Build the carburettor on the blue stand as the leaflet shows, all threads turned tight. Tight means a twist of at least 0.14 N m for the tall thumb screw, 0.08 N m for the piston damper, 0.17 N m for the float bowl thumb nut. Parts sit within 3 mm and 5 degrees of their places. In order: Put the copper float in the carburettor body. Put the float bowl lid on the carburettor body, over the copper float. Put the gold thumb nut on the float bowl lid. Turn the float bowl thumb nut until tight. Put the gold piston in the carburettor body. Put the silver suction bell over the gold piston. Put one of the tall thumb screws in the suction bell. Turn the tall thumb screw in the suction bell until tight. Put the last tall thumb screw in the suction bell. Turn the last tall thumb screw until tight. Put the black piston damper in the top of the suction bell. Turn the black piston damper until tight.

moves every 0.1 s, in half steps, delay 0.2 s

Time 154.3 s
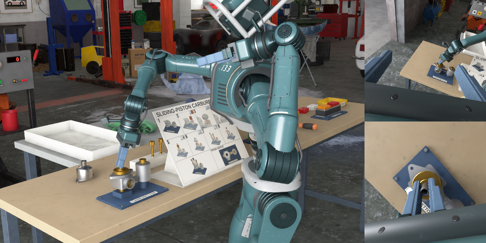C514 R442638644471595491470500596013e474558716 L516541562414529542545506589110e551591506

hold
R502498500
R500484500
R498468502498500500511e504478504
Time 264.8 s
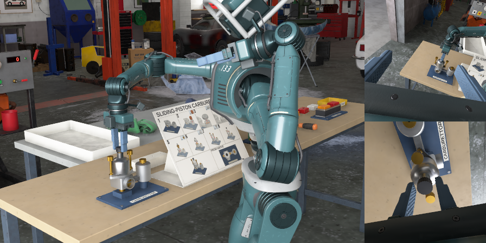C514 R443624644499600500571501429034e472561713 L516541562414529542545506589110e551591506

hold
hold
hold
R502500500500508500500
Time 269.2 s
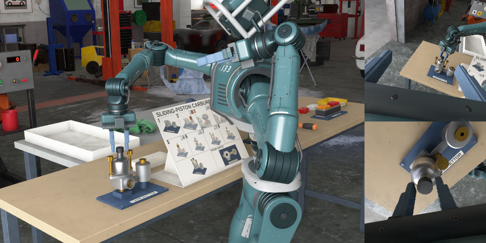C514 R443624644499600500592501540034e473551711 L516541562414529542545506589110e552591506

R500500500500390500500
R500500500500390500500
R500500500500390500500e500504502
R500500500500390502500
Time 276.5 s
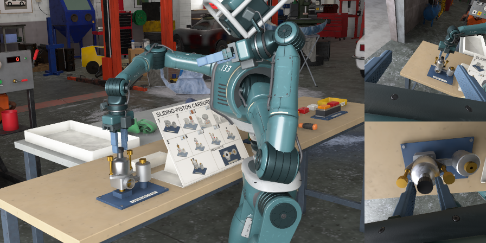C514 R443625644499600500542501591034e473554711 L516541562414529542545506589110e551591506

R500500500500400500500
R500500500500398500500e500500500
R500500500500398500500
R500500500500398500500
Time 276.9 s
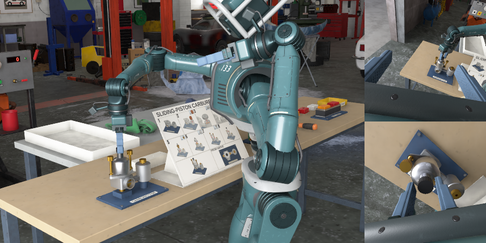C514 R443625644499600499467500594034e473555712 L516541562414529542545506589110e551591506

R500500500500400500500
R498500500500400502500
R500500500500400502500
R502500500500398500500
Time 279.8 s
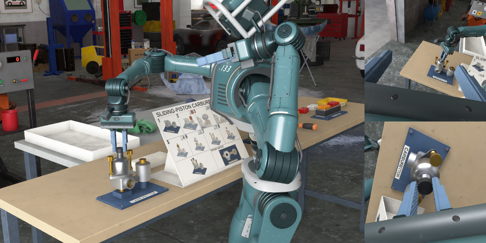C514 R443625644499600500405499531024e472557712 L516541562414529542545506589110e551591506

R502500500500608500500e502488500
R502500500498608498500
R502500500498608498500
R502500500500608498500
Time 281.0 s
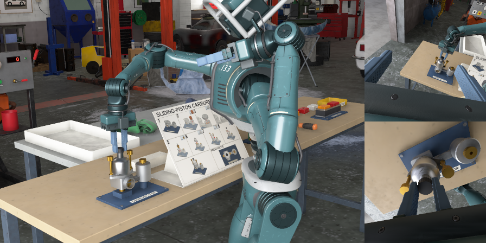C514 R443625644498600500590501544024e473552711 L516541562414529542545506589110e551591506

R500500502500546498500
R500500504500524498500
hold
hold
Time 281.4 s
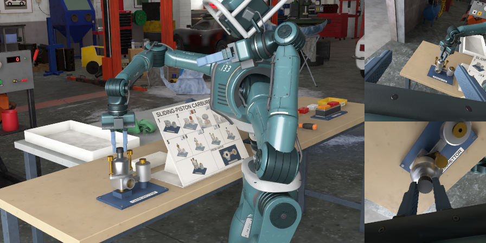C514 R443625644499600499599501512024e473551711 L516541562414529542545506589110e551591506

R500500502502500500510
hold
hold
hold
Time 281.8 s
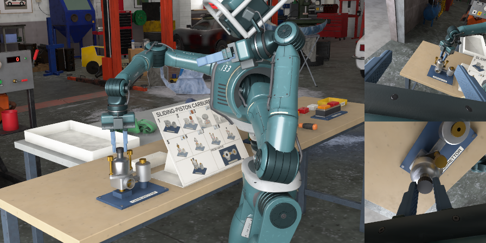C514 R443625644499600500599501512034e473551710 L516541562414529542545506589110e551591506

R500498500
R500488500
R498472500498500502500
R490454496496500508500
R482438492494500514500
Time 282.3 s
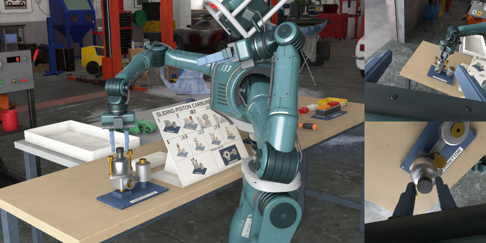C514 R443623644499600500599501512034e473550711 L516541562414529542545506589110e551591506

R468426486490500522500
R456424480488500528500e516458508
R454432480488500528500
R462446484490500522500
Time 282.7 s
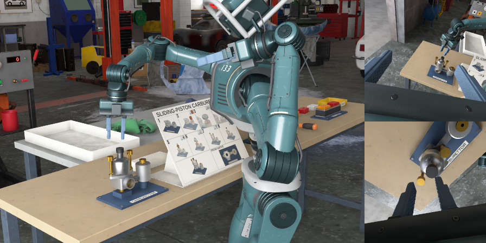C514 R438609641486599493598515511034e476542713 L516541562414529542545506589110e551591506

R472462488492500514500
R482476492496500508500
R490486496
hold
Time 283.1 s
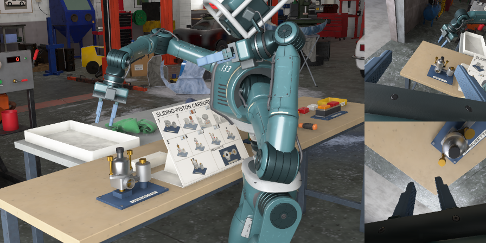C514 R431598638472595486595529509034e477539713 L516541562414529542545506589110e552591506

hold
hold
hold
hold
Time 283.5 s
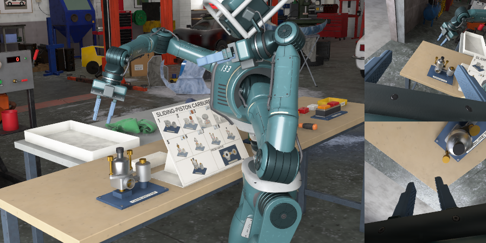C514 R430597638471595486595530510034e477538713 L516541562414529542545506589110e552591506

hold
hold
hold
hold
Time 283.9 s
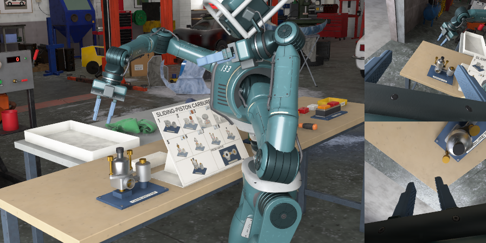C514 R430597638471595486595530510034e477538713 L516541562414529542545506589110e552591506

hold
hold
hold
hold
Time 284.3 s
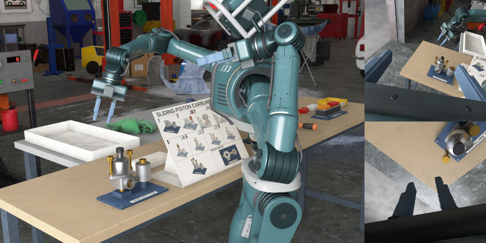C514 R430597638471595486595530510034e477538713 L516541562414529542545506589110e552591506

done
